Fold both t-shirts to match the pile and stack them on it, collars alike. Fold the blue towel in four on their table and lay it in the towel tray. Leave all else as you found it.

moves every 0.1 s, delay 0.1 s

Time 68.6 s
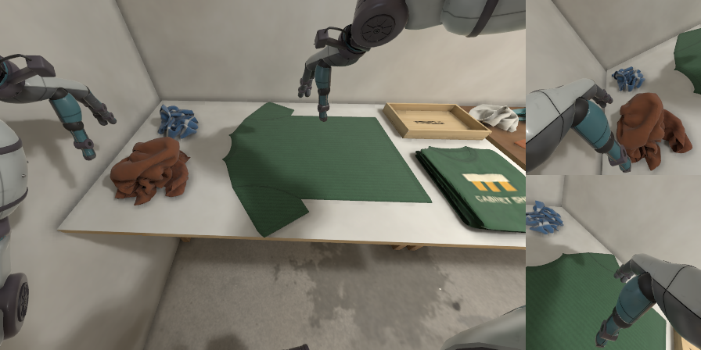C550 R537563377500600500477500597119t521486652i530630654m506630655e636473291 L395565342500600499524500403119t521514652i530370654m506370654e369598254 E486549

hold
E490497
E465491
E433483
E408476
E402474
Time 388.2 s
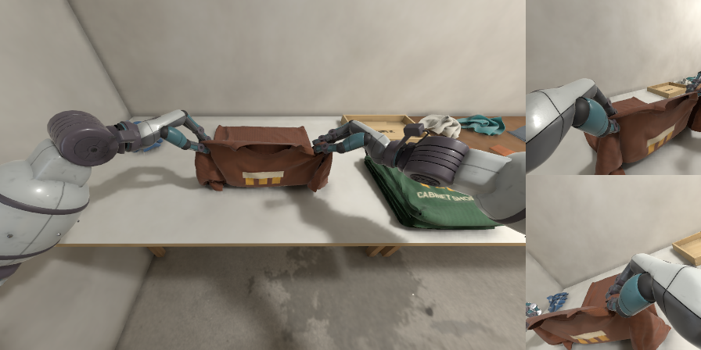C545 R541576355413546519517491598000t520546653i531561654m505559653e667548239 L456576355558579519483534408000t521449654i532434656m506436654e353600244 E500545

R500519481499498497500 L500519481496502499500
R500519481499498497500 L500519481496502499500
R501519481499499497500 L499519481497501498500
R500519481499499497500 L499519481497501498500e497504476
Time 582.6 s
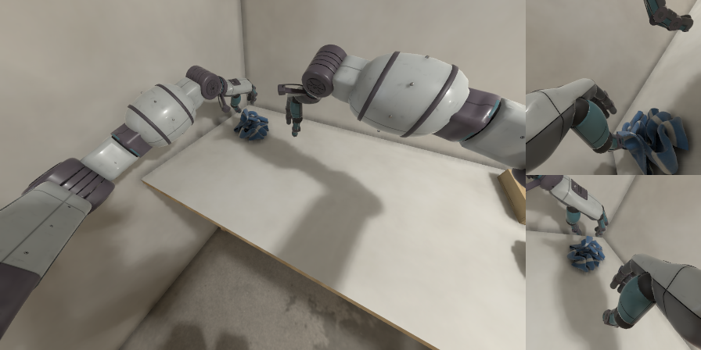C545 R527582398499600507492493599052t521522653i530594655m506594655e621540296 L478583446504583555426540446050t521477653i530407655m506407655e390576317 E510545

L500512508
L499515511
L499517512
L500517512
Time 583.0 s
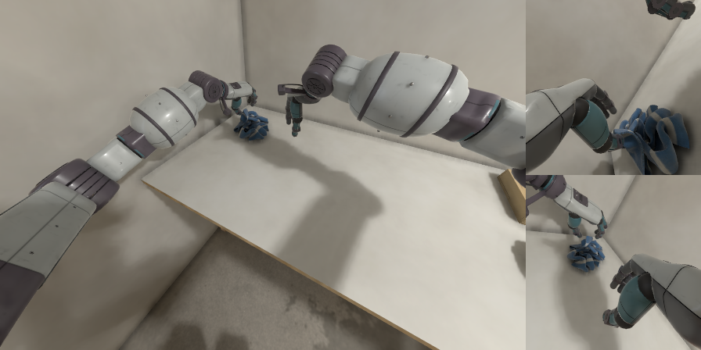C545 R527582398499600507492493599052t521522653i530594655m506594655e621540296 L478588450504583555426540446050t521477653i530407655m506407655e392577318 E510545

L500517511
L500516511
L500513510
L500509507
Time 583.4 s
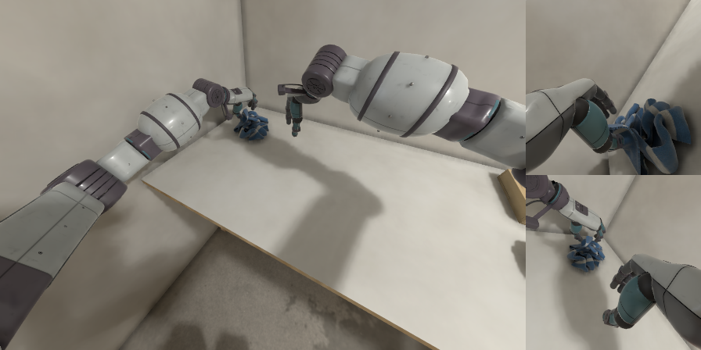C545 R527582398499600507492493599052t521522653i530594655m506594655e621540296 L478594455504583555426540446050t521477653i530407655m506407655e395578319 E510545

L500505503
hold
hold
L500499500
Lt500498500i500502500m500502500
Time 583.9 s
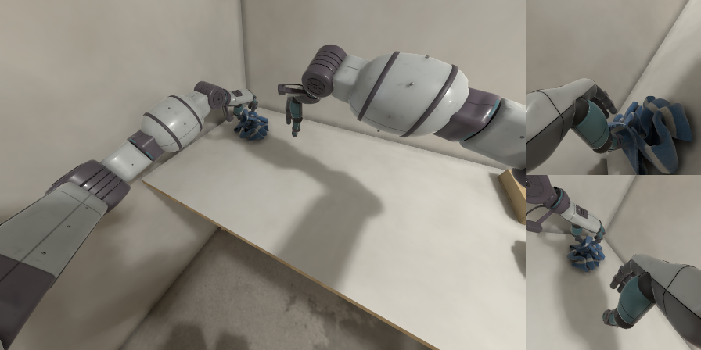C545 R527582398499600507492493599052t521522653i530594655m506594655e621540296 L478596456504583555426540446050t521477653i530407655m506407655e397579319 E510545

L501499500t500494500i500506500m500506500
L501497500
L501496499t500495500i500506500m500506500
L501496499t500496500i500506500m500506500
Lt500496500i500506500m500506500
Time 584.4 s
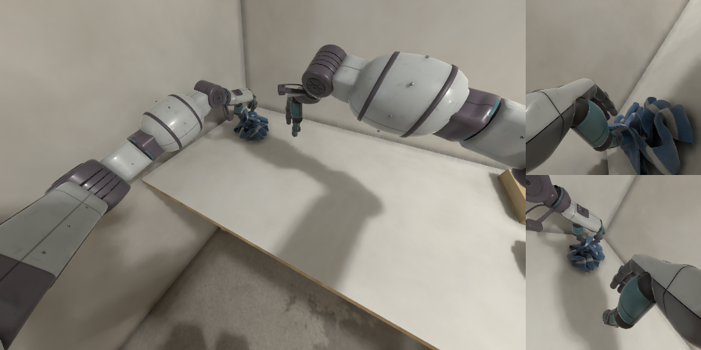C545 R527582398499600507492493599052t521522653i530594655m506594655e621540296 L479595456504583555426540446037t521471653i530414655m506414655e397579319 E510545

Lt500495500i500506500m500506500
Lt500495500i500506500m500506500
Lt500495500i500506500m500506500
Lt500495500i500506500m500506500
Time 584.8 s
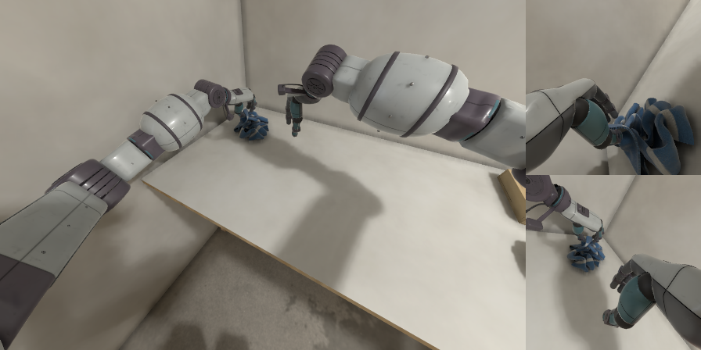C545 R527582398499600507492493599052t521522653i530594655m506594655e621540296 L479595456504583555426540446023t522466654i530422655m506422655e397579319 E510545

Lt500495500i500506500m500506500
Lt500495500i500506500m500506500
Lt500495500i500506500m500506500
Lt500494500i500506500m500506500
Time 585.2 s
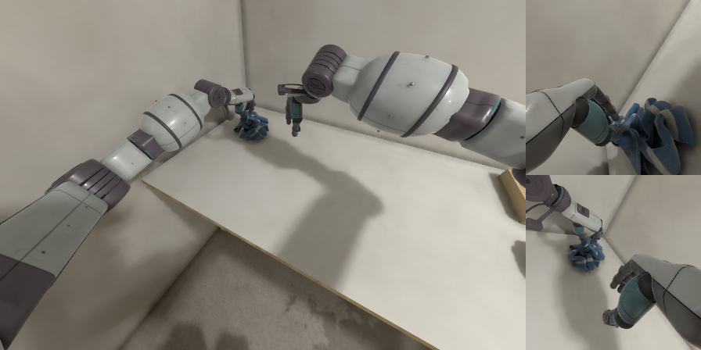C545 R527582398499600507492493599052t521522653i530594655m506594655e621540296 L479595456504583555426540446010t522460654i530429655m506429655e397579319 E510545

Lt500494500i500507500m500506500
Lt500494499i500507499m500506499
Lt500494499i500507498m500506499
Lt500496499i500505498m500502499
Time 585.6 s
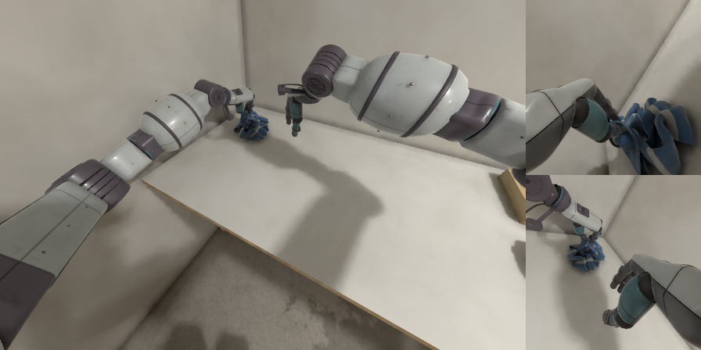C545 R527582398499600507492493599052t521522653i530594655m506594655e621540296 L479595456504583555426540446000t522456654i530434656m506436655e397579319 E510545

Lt501485495i499512495m500504497
Lt503472489i498520492m501508495
Lt505463484i498527488m501512494
hold
hold
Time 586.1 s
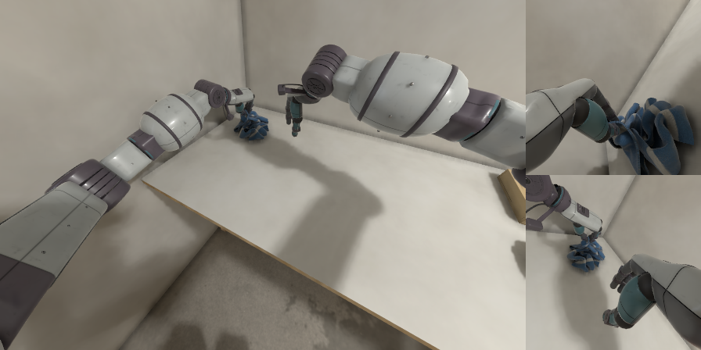C545 R527582398499600507492493599052t521522653i530594655m506594655e621540296 L479595456504583555426540446000t520455654i528435655m506439654e397579319 E510545

Lt506463484i499527488
hold
hold
L500496500m501510494
